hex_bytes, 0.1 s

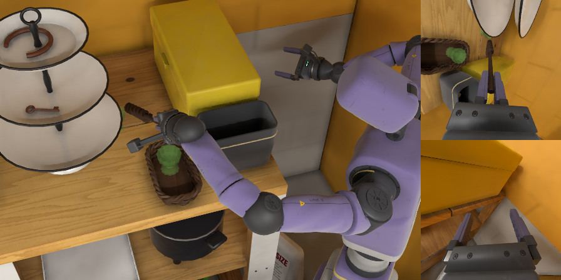R 228 1072 1355, -85 18 50, 34 -54 77, 68. L -109 923 938, -41 57 71, -22 -82 52, 10. Camera 1200, 1 72 69, 100 -1 0

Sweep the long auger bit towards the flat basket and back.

80080080080080080000072F86682A7F87A28D3FFF
